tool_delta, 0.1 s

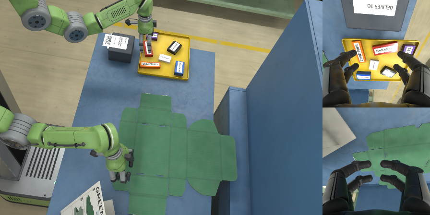R 19 1105 382, 29 95 -6, 17 1 99, 18, tips 18 -17 131, 18 16 131, -18 16 131, -18 -16 131. L 86 1140 1037, 15 99 0, 7 -1 100, 94, tips 18 57 147, 18 -53 147, -18 -52 146, -18 53 146. Base. Camera 2064, 12 85 51, 99 -13 0

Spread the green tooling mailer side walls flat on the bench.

R457486530501492504486t500504497i500493496m500493496r500507496 L473453509500495498484t500494500i500512496m500513494r500488495 B500500500
